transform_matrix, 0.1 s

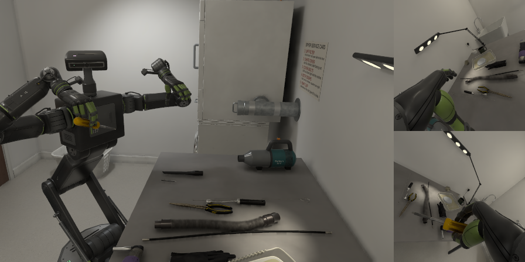R 353 -251 423, 30 3 -95, 95 8 30, 23, tips 15 27 124, 23 66 125, 6 65 125, -10 43 56, -22 41 51. L 416 182 429, 29 -9 -95, -92 26 -31, 96, tips 15 26 116, 21 -119 116, 4 -120 117, -12 -120 113, -28 -115 94. Base. Camera 1244 -865 747, -53 79 -33, 83 56 2
right matrix: -0.085 0.949 0.302 0.353 0.996 0.078 0.034 -0.251 0.009 0.304 -0.953 0.423; gripper: 0.023; thumb: 0.015 0.027 0.124; index: 0.023 0.066 0.125; middle: 0.006 0.065 0.125; ring: -0.010 0.043 0.056; little: -0.022 0.041 0.051
left matrix: -0.270 -0.917 0.292 0.416 -0.963 0.255 -0.090 0.182 0.008 -0.305 -0.952 0.429; gripper: 0.096; thumb: 0.015 0.026 0.116; index: 0.021 -0.119 0.116; middle: 0.004 -0.120 0.117; ring: -0.012 -0.120 0.113; little: -0.028 -0.115 0.094
base: 0.000 0.000 0.000

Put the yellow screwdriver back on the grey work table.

right matrix: -0.085 0.949 0.303 0.354 0.996 0.078 0.035 -0.252 0.009 0.304 -0.953 0.423; gripper: 0.008; thumb: 0.017 0.058 0.112; index: 0.021 0.050 0.120; middle: 0.005 0.051 0.119
left matrix: -0.270 -0.917 0.292 0.417 -0.963 0.256 -0.088 0.181 0.006 -0.305 -0.952 0.429; thumb: 0.015 0.026 0.115; ring: -0.012 -0.119 0.114; little: -0.029 -0.117 0.092
base: 0.050 -0.003 0.003
